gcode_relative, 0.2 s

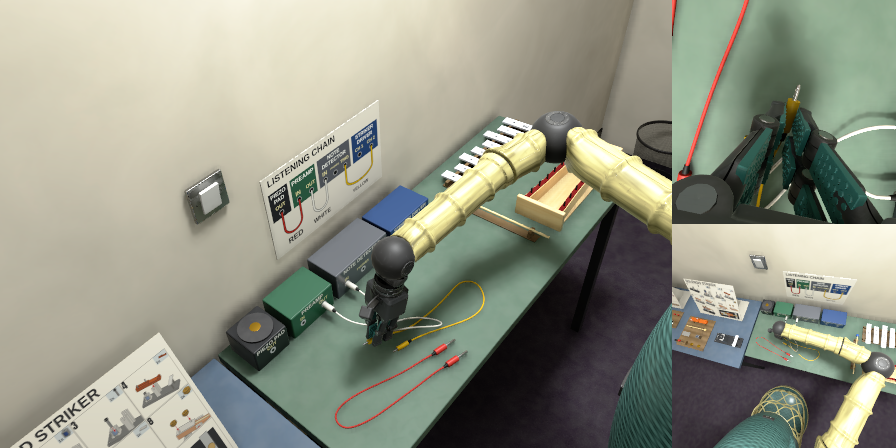R 676 80 55, 9 14 -99, 97 -26 5, 10. Camera 142 692 1133, 53 -52 -67, -75 -66 -9

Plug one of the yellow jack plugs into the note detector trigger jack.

G91 G1 X7.7 Y-29.5 Z21.0 A8.3 B-0.4 C-7.4 S0.0
